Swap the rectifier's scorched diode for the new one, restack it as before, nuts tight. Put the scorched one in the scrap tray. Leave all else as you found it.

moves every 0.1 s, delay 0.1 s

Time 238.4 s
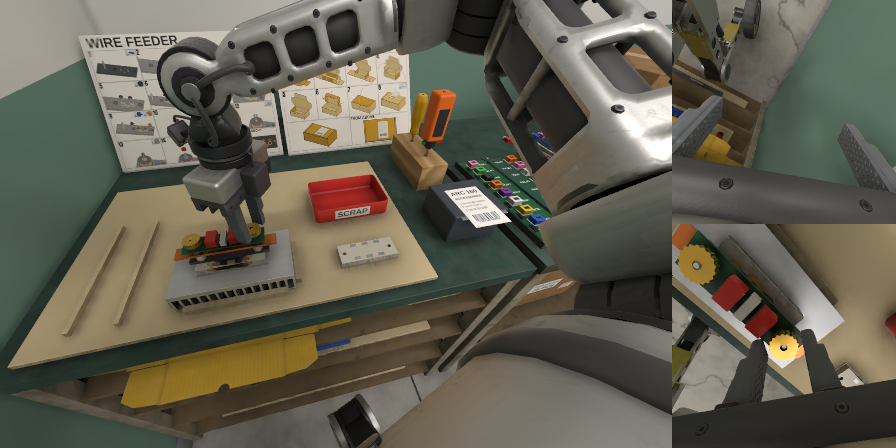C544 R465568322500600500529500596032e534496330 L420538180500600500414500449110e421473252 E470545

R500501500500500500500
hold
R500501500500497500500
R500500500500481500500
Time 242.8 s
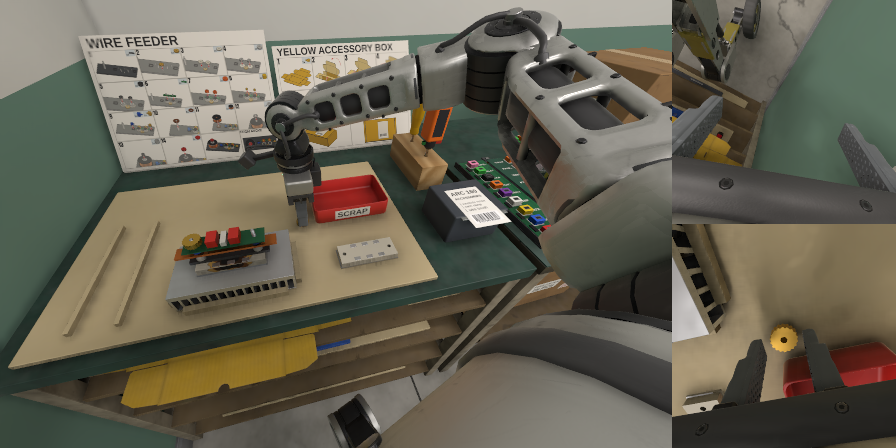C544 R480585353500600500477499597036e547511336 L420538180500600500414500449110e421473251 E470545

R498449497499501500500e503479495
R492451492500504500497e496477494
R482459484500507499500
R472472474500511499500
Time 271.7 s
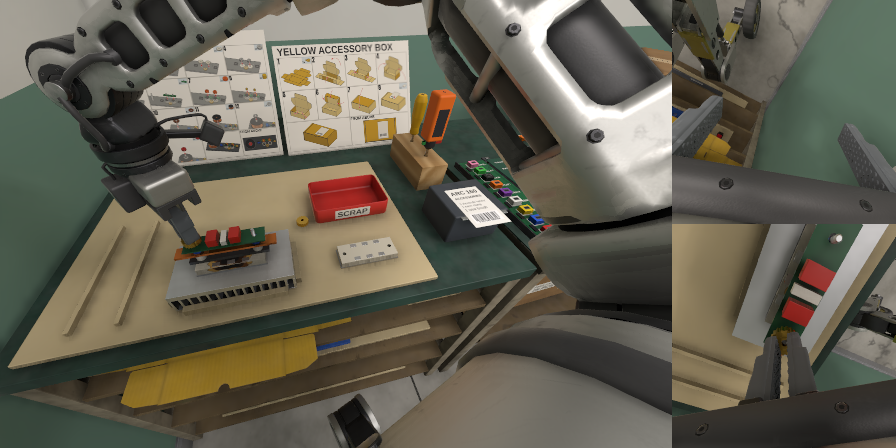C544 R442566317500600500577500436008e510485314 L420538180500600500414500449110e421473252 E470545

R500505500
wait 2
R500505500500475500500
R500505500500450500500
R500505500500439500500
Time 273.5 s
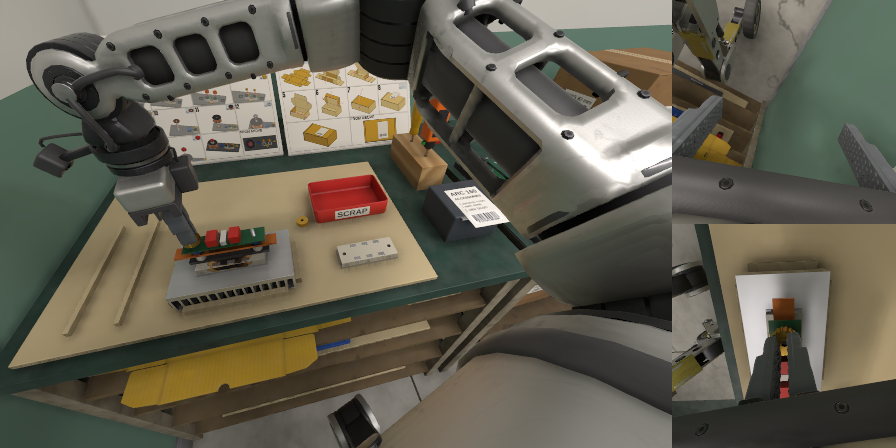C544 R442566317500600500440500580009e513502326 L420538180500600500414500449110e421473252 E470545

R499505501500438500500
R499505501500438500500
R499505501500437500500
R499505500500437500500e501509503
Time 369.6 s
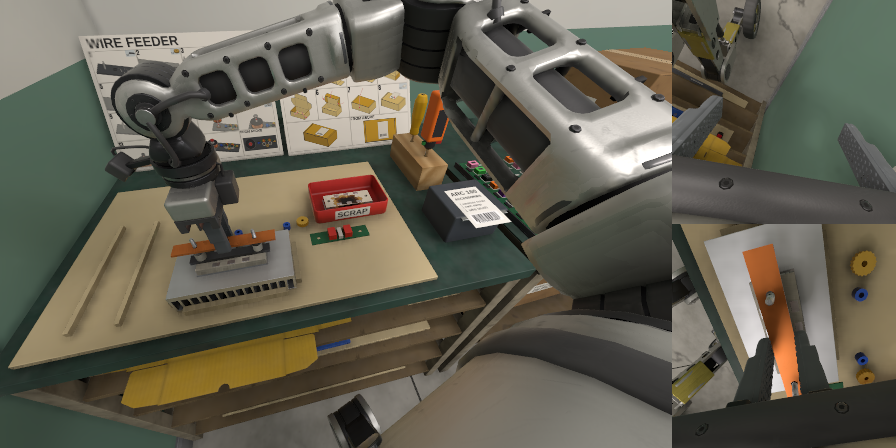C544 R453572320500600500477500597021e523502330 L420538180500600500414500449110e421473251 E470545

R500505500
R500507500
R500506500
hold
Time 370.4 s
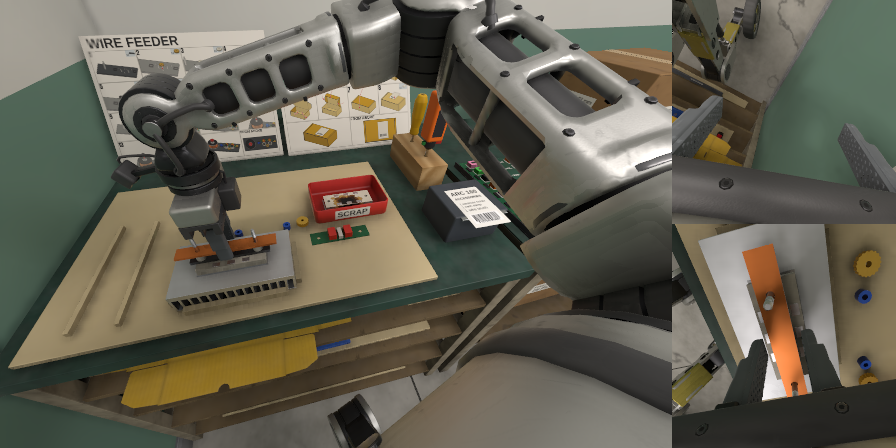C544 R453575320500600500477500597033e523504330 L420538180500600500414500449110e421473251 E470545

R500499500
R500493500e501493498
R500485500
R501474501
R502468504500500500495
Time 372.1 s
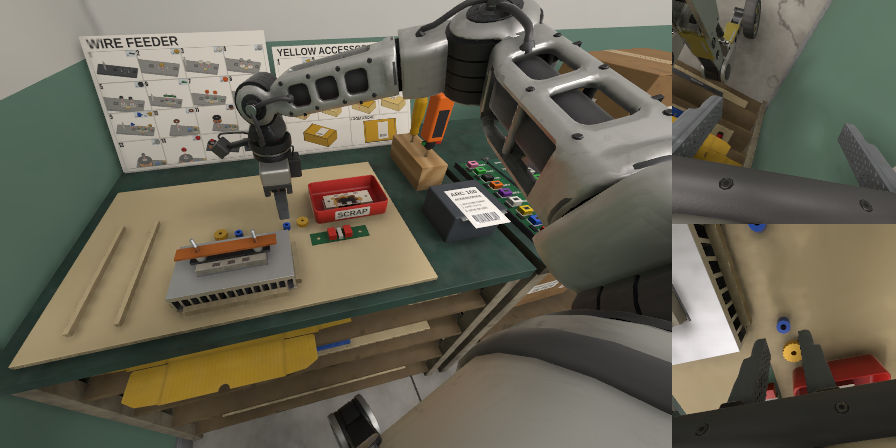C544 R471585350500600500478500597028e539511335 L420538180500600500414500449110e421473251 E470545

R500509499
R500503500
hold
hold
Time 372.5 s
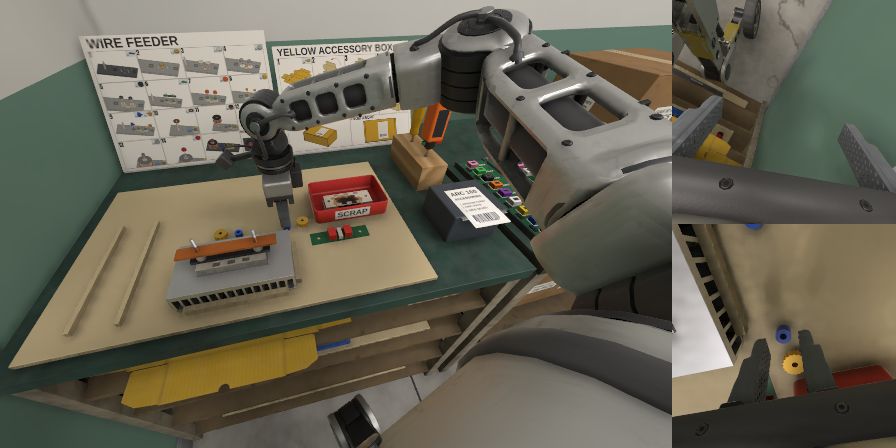C544 R471587350500600500478500597028e539513336 L420538180500600500414500449110e421473251 E470545

R500506499
R500512499
R500514500
R500512500
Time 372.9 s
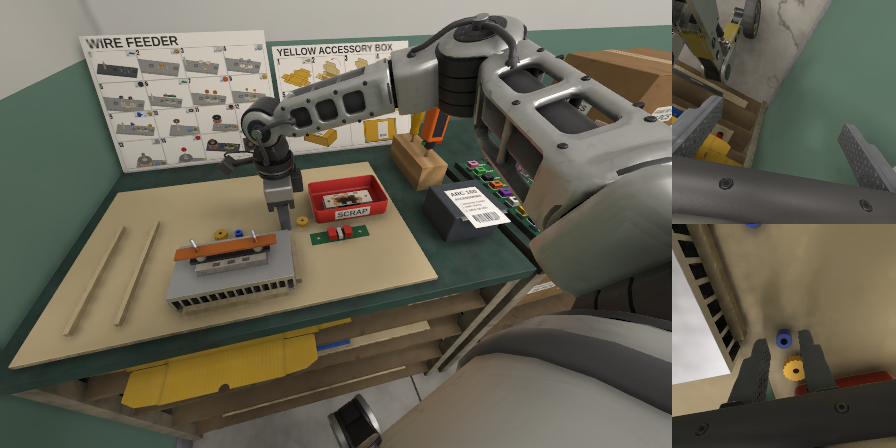C544 R471591350500600500477500597028e539514336 L420538180500600500414500449110e421473251 E470545

R500508500
hold
hold
R500500500500500500472
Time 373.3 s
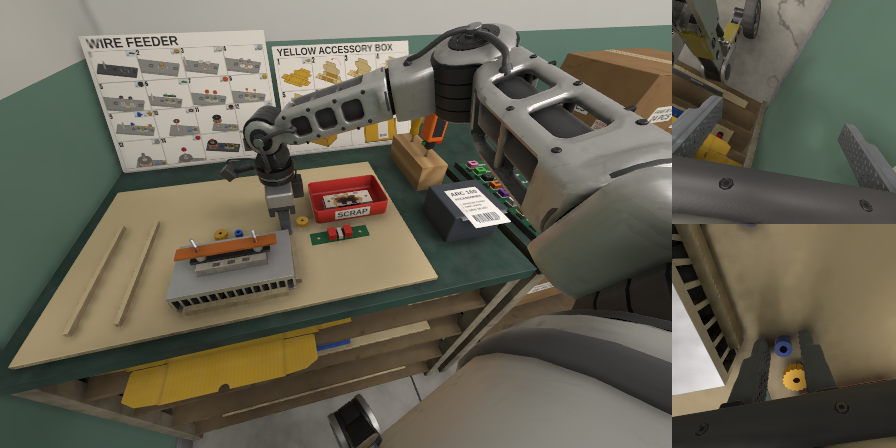C544 R471593350500600500477500597028e538516336 L420538180500600500414500449110e421473251 E470545

hold
hold
hold
R500499500
R500494500
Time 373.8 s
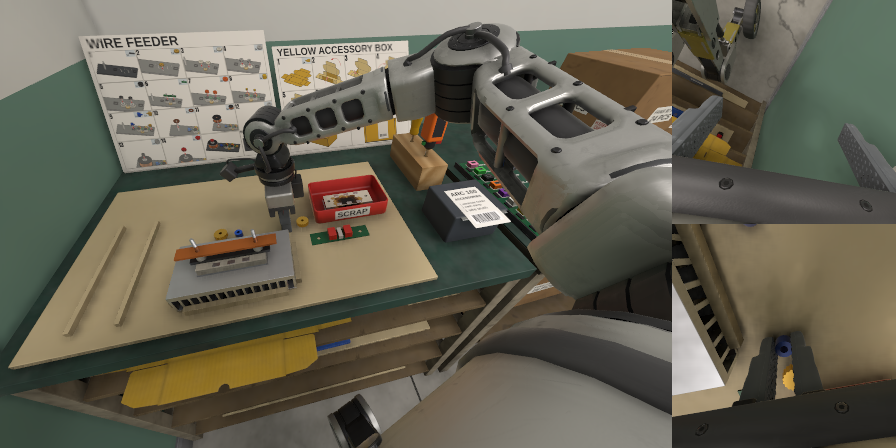C544 R471593350500600500477500597015e538516336 L420538180500600500414500449110e421473251 E470545

R500486500
R500473500
R500462500
R500453498
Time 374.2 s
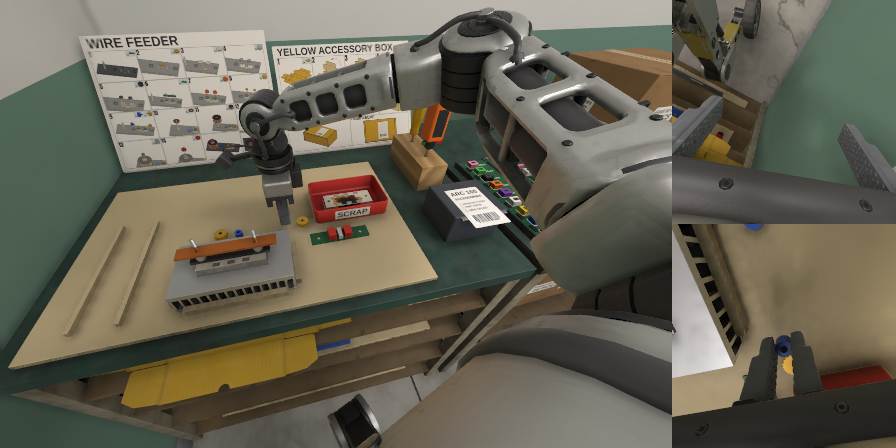C544 R471585350500600500477500597015e539513336 L420538180500600500414500449110e421473251 E470545

R499450495
R496455485e501475493
R493465473
R491479460
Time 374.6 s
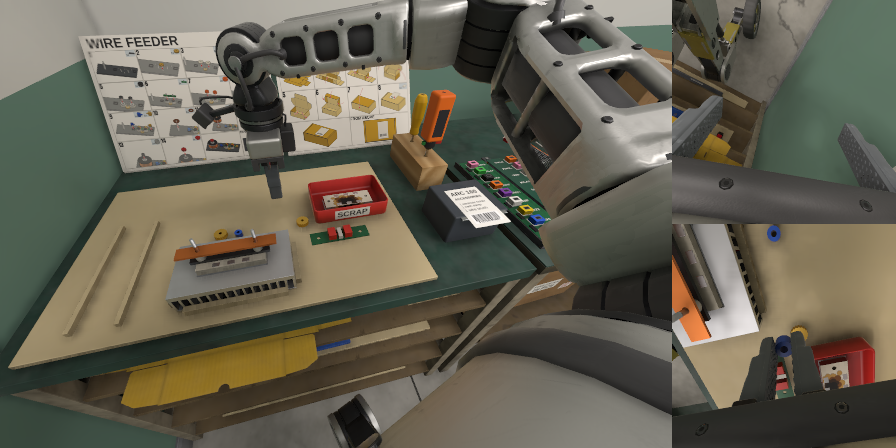C544 R470566345500600500478500597015e541503334 L420538180500600500414500449110e421473251 E470545

R489491453
R489498456
R491501464
R494504477
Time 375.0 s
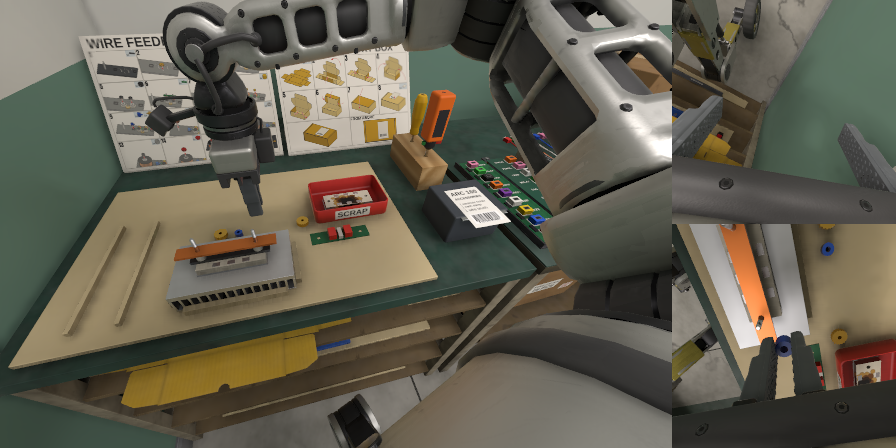C544 R465562325500600500478500597015e537497331 L420538180500600500414500449110e421473252 E470545

R497507489
R499506496
hold
hold
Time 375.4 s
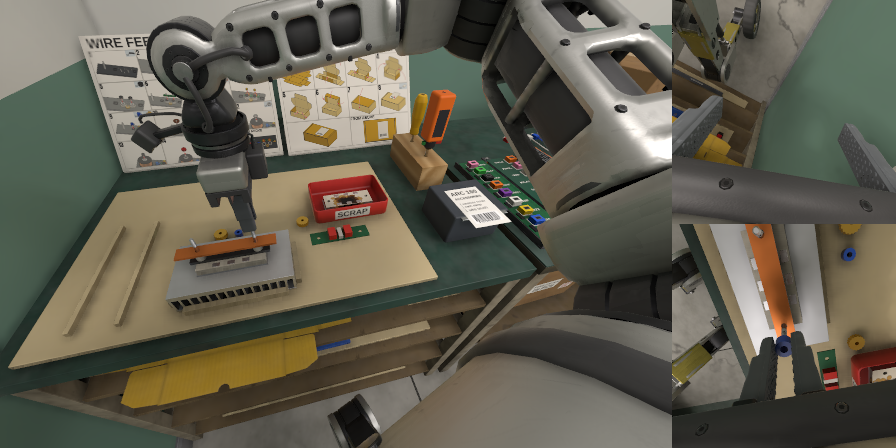C544 R465564322500600500477500597015e535498331 L420538180500600500414500449110e421473252 E470545

hold
R500503501
R500506501
R500508500
R500508500
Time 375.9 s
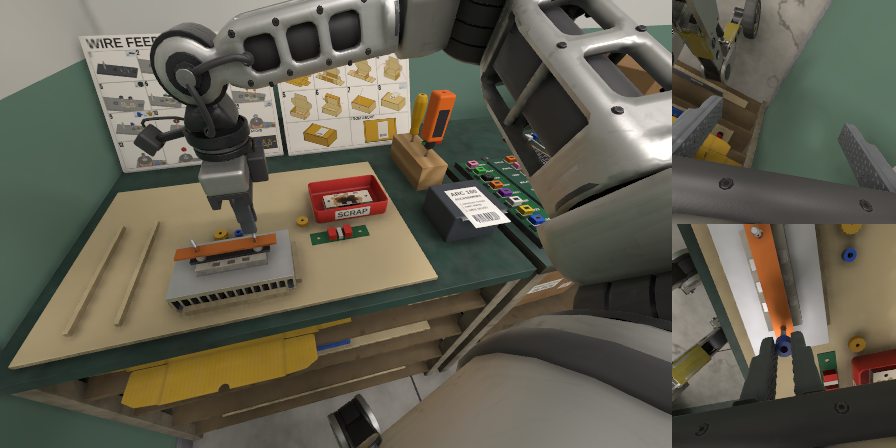C544 R465566323500600500478500597015e535499331 L420538180500600500414500449110e421473251 E470545

R500509500
R500510500
R500511500
R500510500
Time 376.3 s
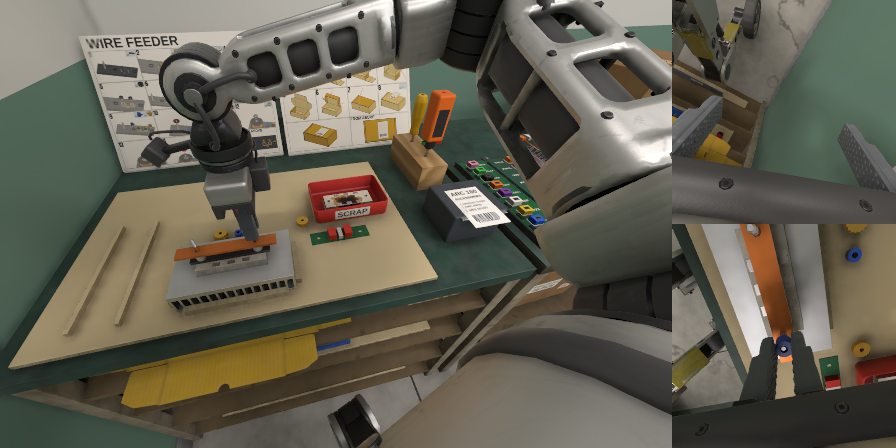C544 R465570323500600500478500597015e534501332 L420538180500600500414500449110e421473251 E470545

R500506499
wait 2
R501500499
R501496499
R500493500
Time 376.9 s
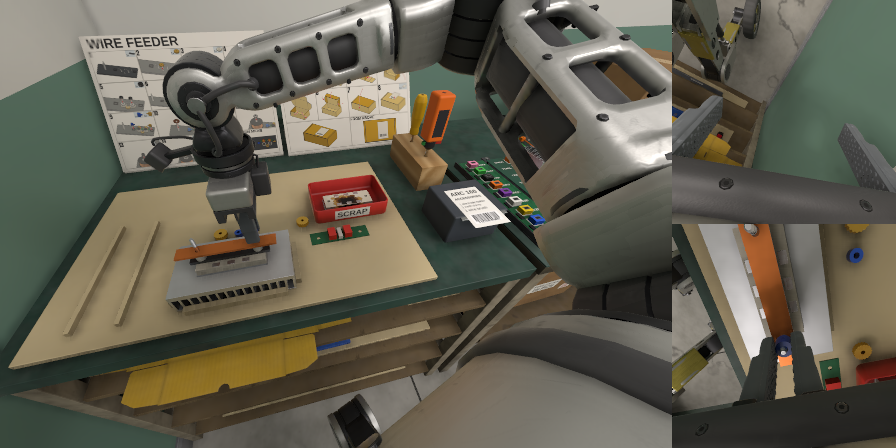C544 R465571322500600500477500597015e534501332 L420538180500600500414500449110e421473251 E470545

R500494500
R500499500
R500503500
R500507500e499500500
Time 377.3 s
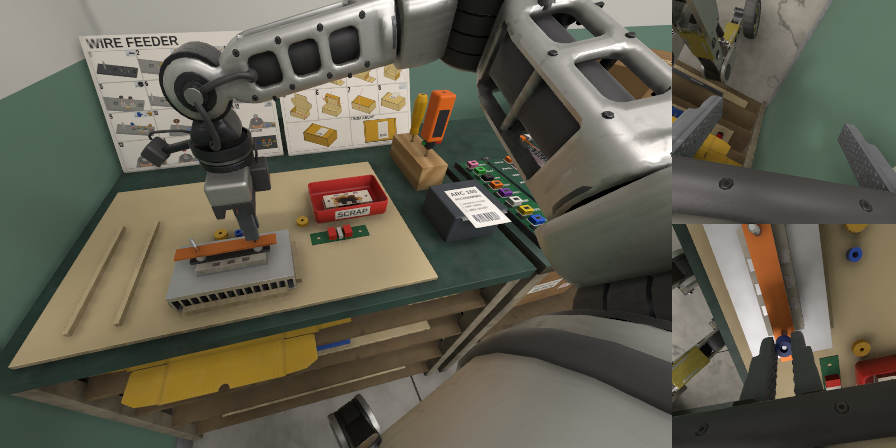C544 R465569322500600500478500597015e535500332 L420538180500600500414500449110e421473252 E470545

R500509500e498500500
R500506500
hold
hold
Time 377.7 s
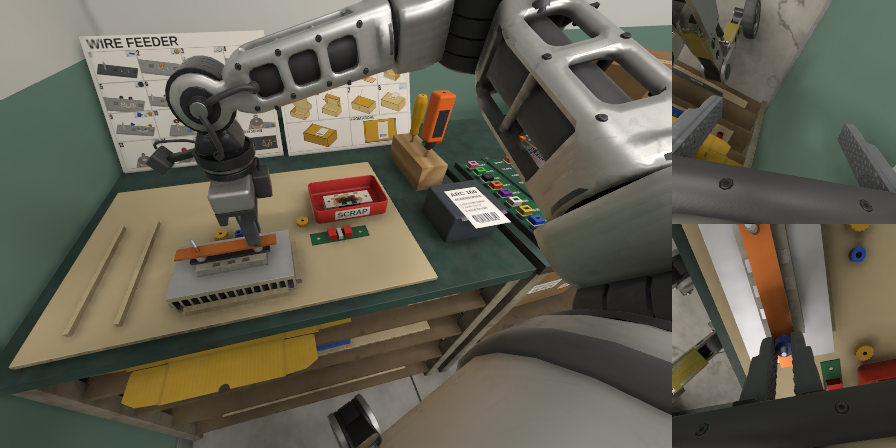C544 R465572322500600500477500597015e534501332 L420538180500600500414500449110e421473251 E470545

hold
R500504500
R500506500
R500505500
R500502500500500500513
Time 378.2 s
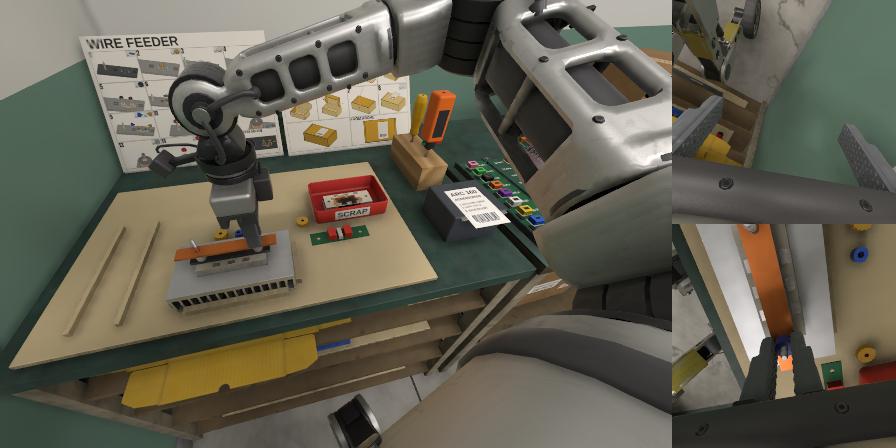C544 R465573322500600500477500597015e534501332 L420538180500600500414500449110e421473251 E470545

hold
hold
hold
R500498500
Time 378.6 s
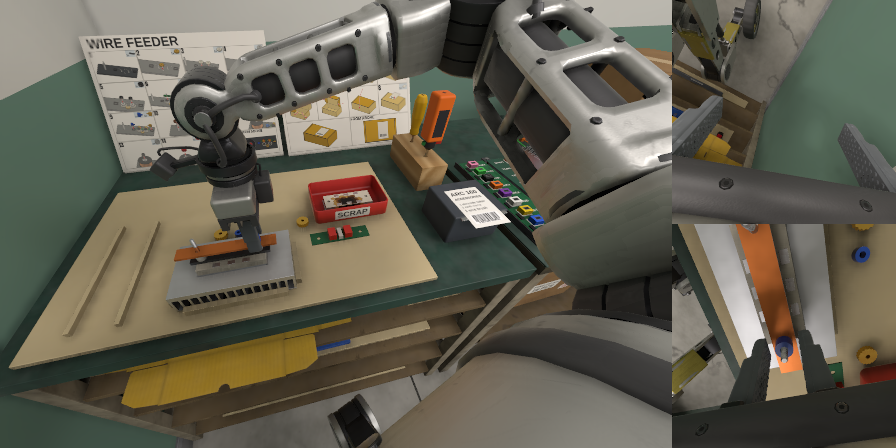C544 R465574322500600500477500597028e534502332 L420538180500600500414500449110e421473251 E470545

R500494500
R500488500
R499478501
R498472503
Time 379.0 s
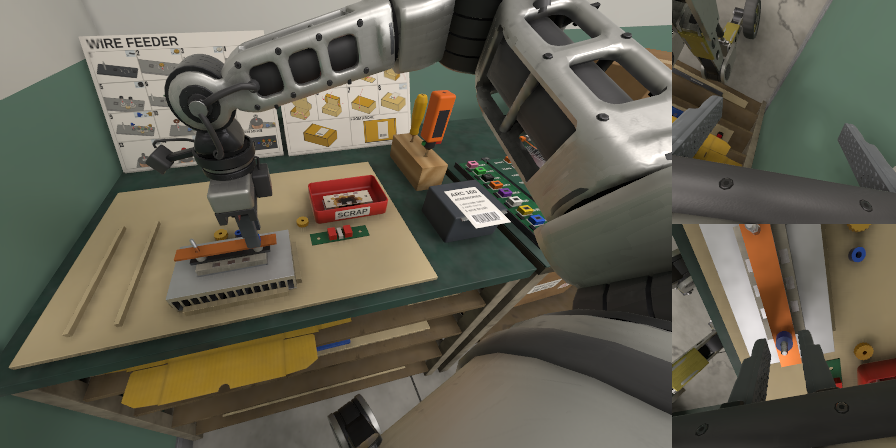C544 R465570322500600500477500597028e534501332 L420538180500600500414500449110e421473251 E470545

R492475510
R485485518
R476494527
R471500534
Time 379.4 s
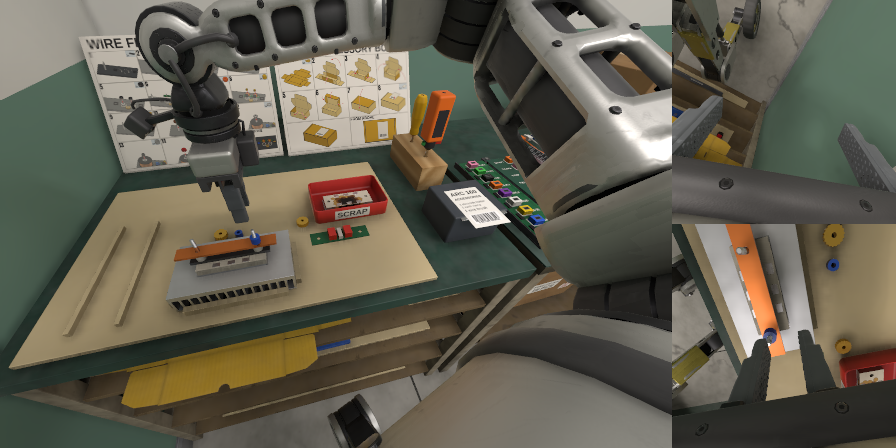C544 R458561330500600500478500597028e530499330 L420538180500600500414500449110e421473251 E470545

R471510535
R474520532
R481533523
R489543513
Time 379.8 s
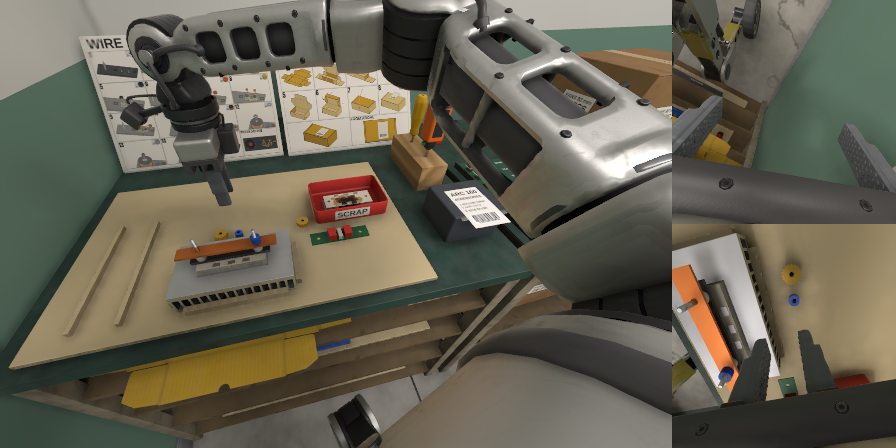C544 R449567342500600499478501597028e520504329 L420538180500600500414500449110e421473251 E470545

R495545506
R498541502e495517501
R499529500
R500518500
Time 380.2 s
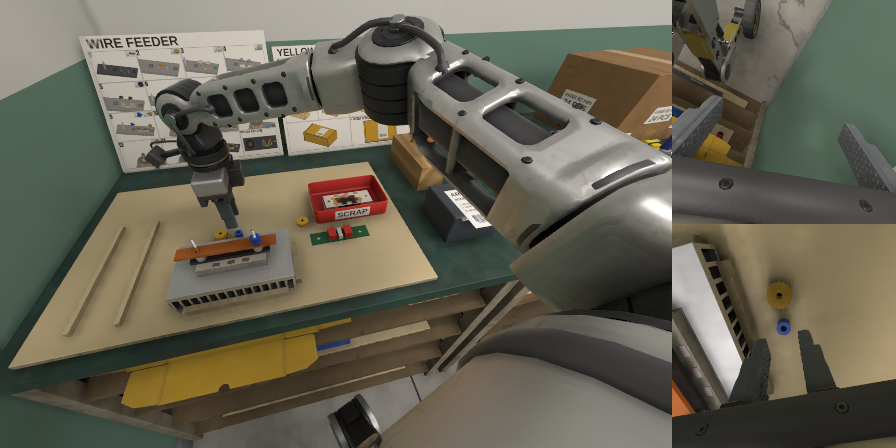C544 R446585344500600500477500597028e515515330 L420538180500600500414500449110e421473251 E470545

R501508500
R501503500
hold
hold
R500506500
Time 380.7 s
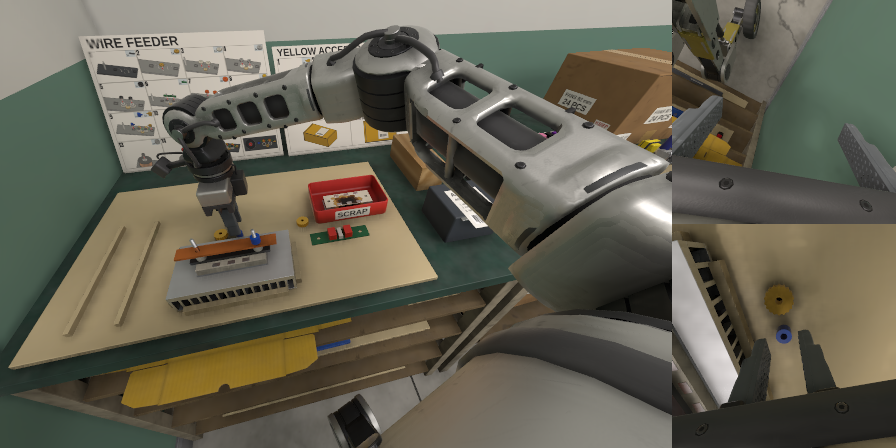C544 R447588344500600500477500597028e515516330 L420538180500600500414500449110e421473251 E470545

R500512500
R500515500
R500512500
R500508499
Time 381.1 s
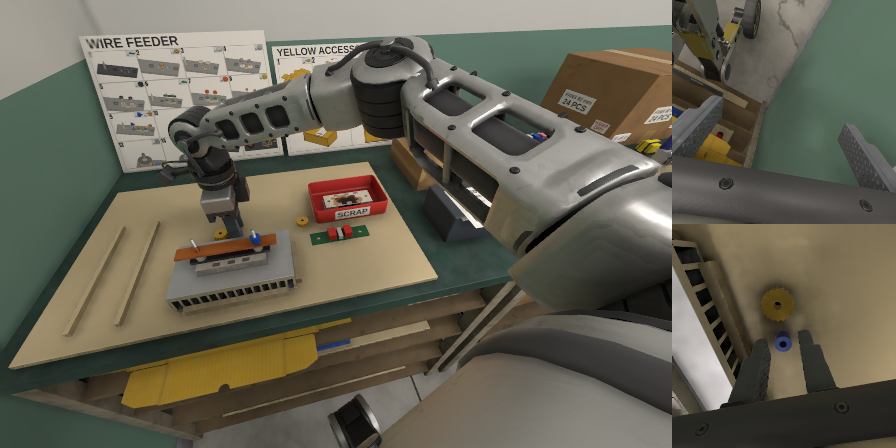C544 R447593344500600500478500597028e515518330 L420538180500600500414500449110e421473251 E470545

hold
R500500500
R500499500500500500472
hold
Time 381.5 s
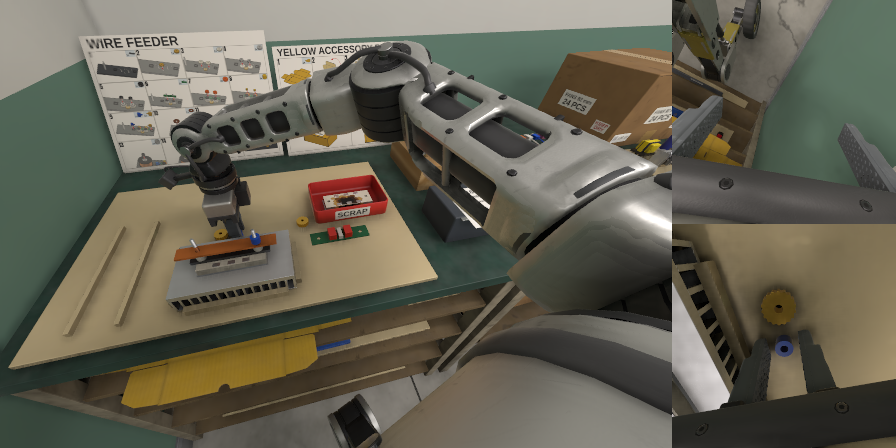C544 R447594344500600500478500597028e514519330 L420538180500600500414500449110e421473251 E470545

hold
hold
R500499500
R500494500
R500487500
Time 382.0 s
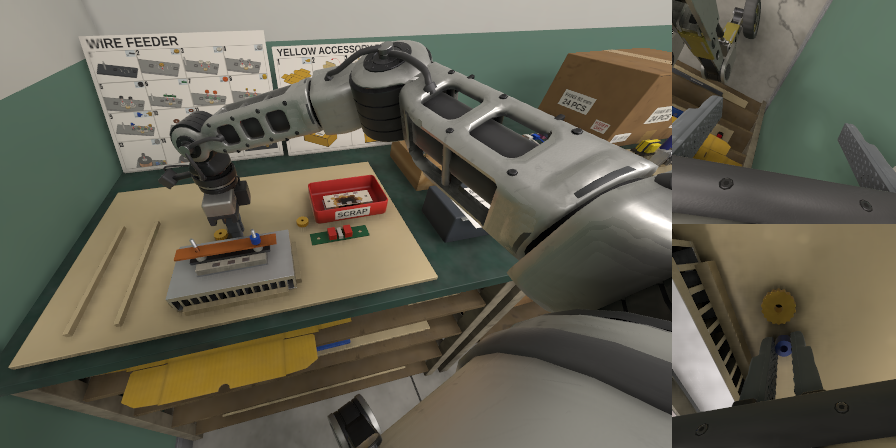C544 R447593344500600500478500597015e515519330 L420538180500600500414500449110e421473251 E470545

R500474501
R500463500
R500453499
R499450495
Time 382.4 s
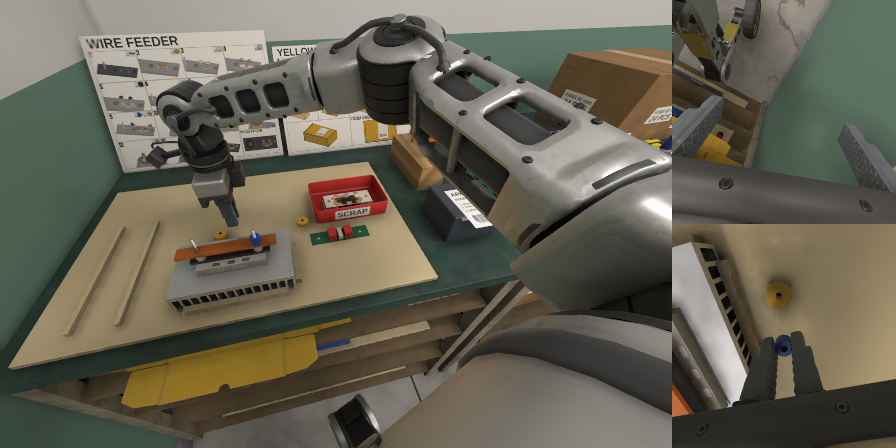C544 R447581344500600500478500597015e516513330 L420538180500600500414500449110e421473251 E470545

R498456485
R496465474
R493479462
R492490454e494485492
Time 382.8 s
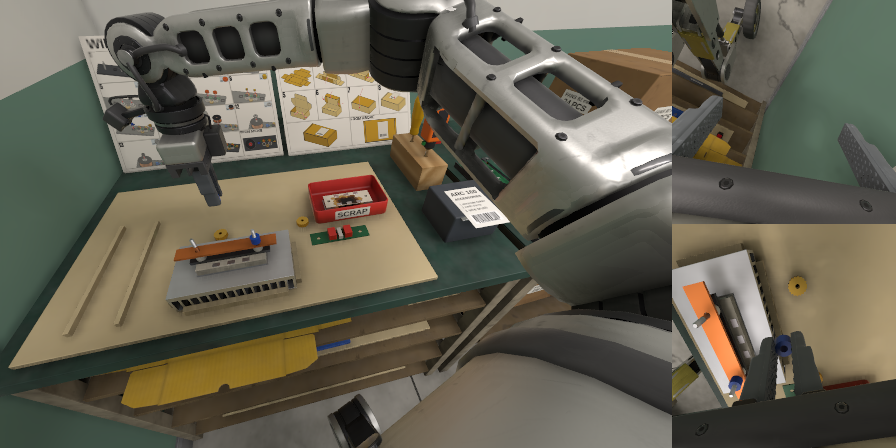C544 R445563336500600500478500597015e517504328 L420538180500600500414500449110e421473251 E470545

R493498455
R494500464
R496505477
R498507489
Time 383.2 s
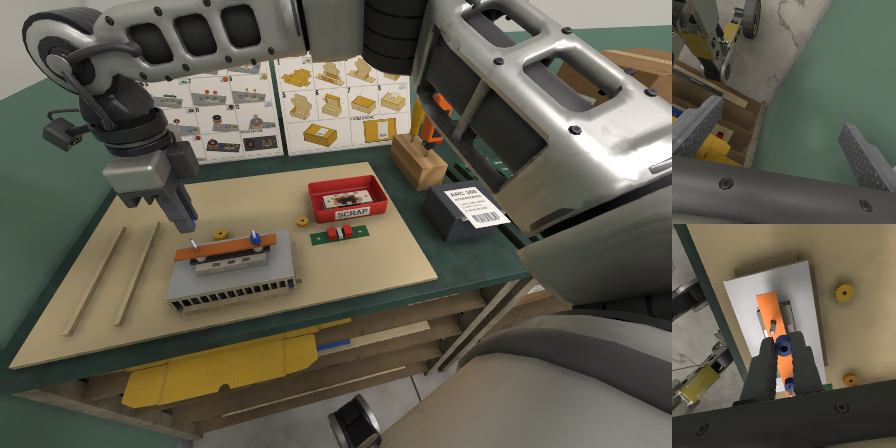C544 R442562319500600500478500597015e514499325 L420538180500600500414500449110e421473252 E470545

R500506496
hold
hold
hold
R500503500
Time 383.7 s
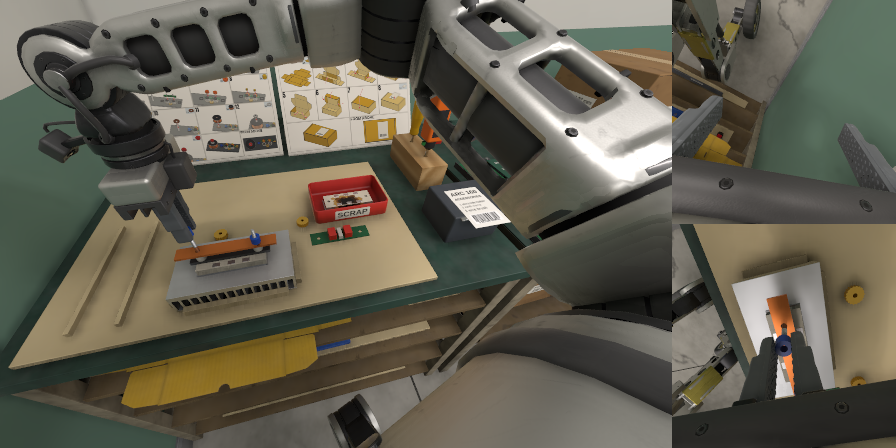C544 R442564317500600500478500597015e513500325 L420538180500600500414500449110e421473251 E470545

R500506500
R500508500
R500508500
R500509500
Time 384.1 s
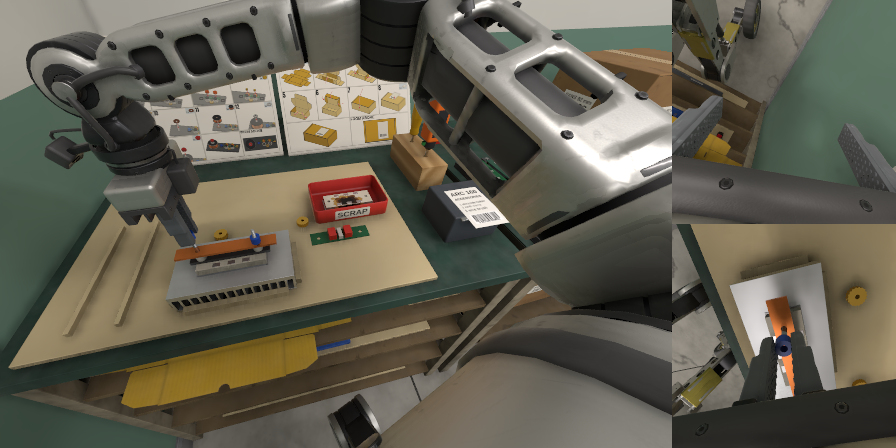C544 R442567317500600500478500597015e513501325 L420538180500600500414500449110e421473251 E470545

R500510500
R500511500
R500510500
R500506500
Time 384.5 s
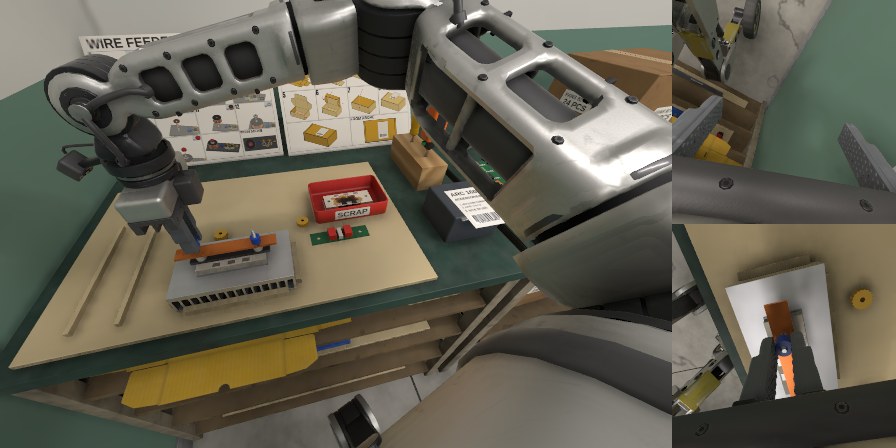C544 R442571317500600500478500597015e513503326 L420538180500600500414500449110e421473251 E470545

hold
hold
R500503500
R500506500
R500506500
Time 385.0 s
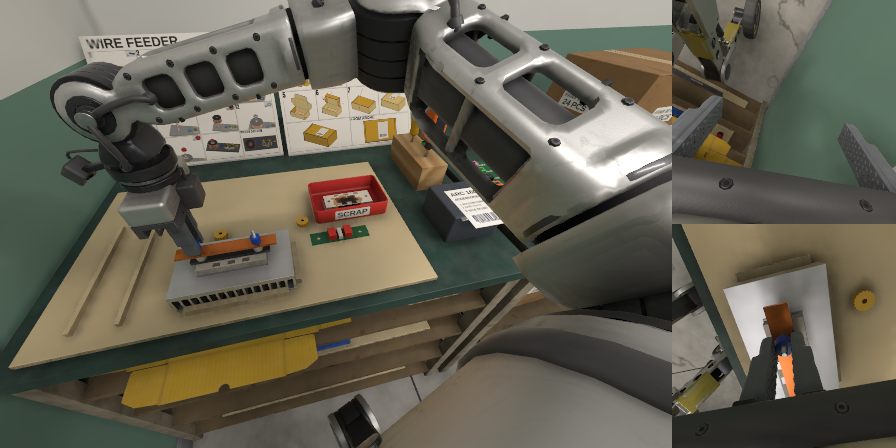C544 R442572317500600500478500597015e513504326 L420538180500600500414500449110e421473251 E470545

R500502500500500500513
hold
hold
hold
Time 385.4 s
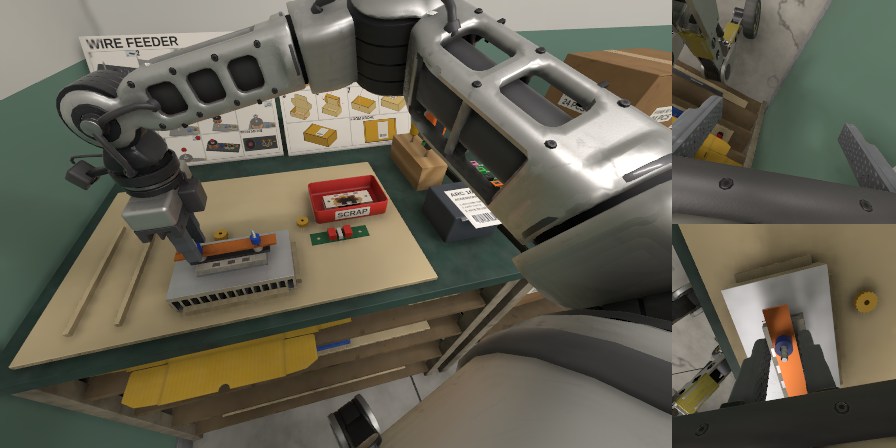C544 R442574317500600500478500597028e512504326 L420538180500600500414500449110e421473251 E470545

R500499500
R500494500
R500487501
R501477501
R504471502500500500514
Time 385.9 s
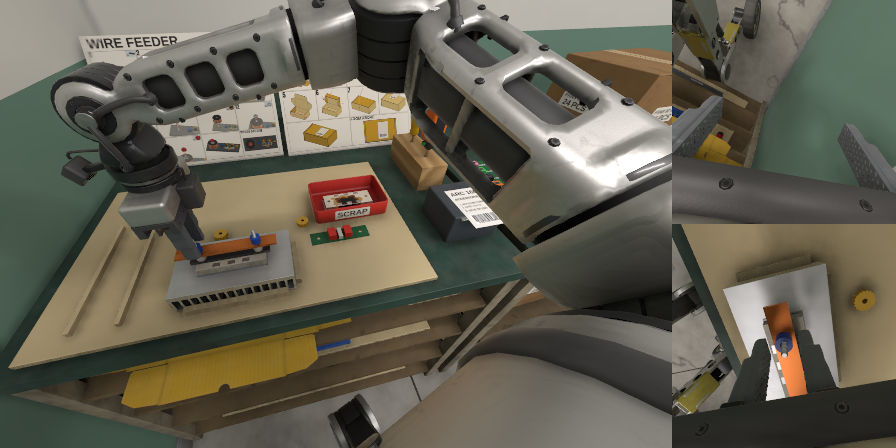C544 R442571317500600500478500597028e513503326 L420538180500600500414500449110e421473251 E470545

R512476506
R522486510
R534494516e535492510
R543498520
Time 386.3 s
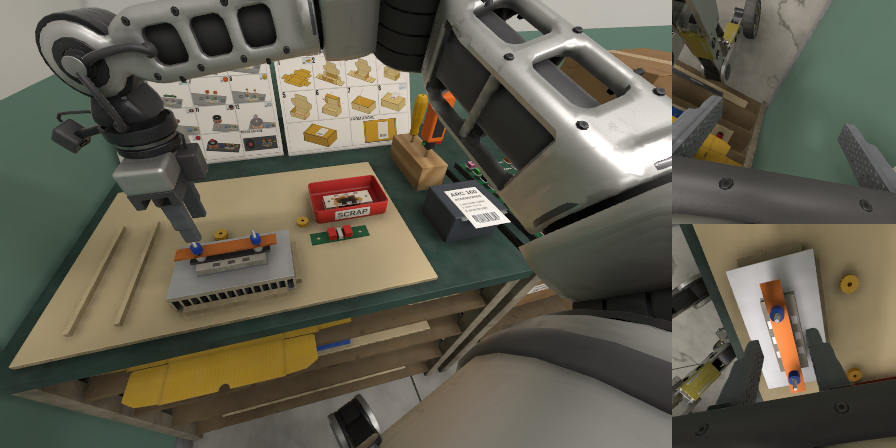C544 R449561320500600500477500597042e523498328 L420538180500600500414500449110e421473251 E470545

R547500522
R548501523
R548500523
R547499522
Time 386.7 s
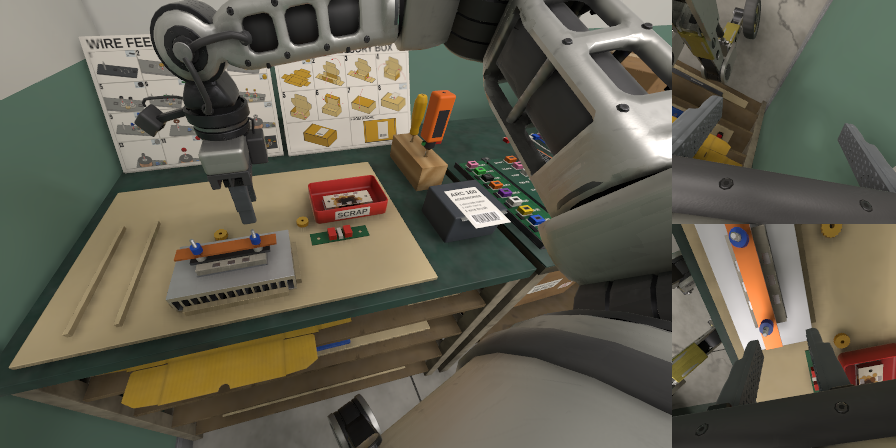C544 R467561329500600500478500597042e538498331 L420538180500600500414500449110e421473251 E470545

R547500522e546503498
R547502522
R544509521
R540518519
